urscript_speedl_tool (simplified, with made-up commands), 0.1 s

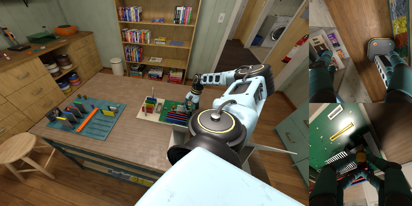R 228 585 537, -16 98 -15, 69 0 -72, 19, tips 19 -16 130, 19 19 131, -19 7 127, -19 -5 127. L -409 428 -232, 0 100 0, 58 0 82, 112, tips 19 66 131, 19 -66 131, -19 -66 131, -19 66 131. Base. Head -55 44. Camera 659, 0 70 72, 100 0 0

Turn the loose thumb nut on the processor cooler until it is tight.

right: speedl(in_tool([0.002, -0.037, 0.000, 0.46, 0.02, 2.05]), a=5)
right: rq_move(246)
right: set_thumb([0.000, 0.000, 0.000])
right: set_index([0.000, 0.000, 0.000])
right: set_middle([0.000, 0.000, 0.000])
right: set_ring([0.000, 0.000, 0.000])
left: speedl(in_tool([0.000, 0.000, 0.000, 0.00, 0.00, 0.00]), a=5)
left: rq_move(0)
left: set_thumb([0.000, 0.000, 0.000])
left: set_index([0.000, 0.000, 0.000])
left: set_middle([0.000, 0.000, 0.000])
left: set_ring([0.000, 0.000, 0.000])
set_base([0.000, 0.000, 0.00])
set_head([0.00, 0.00])
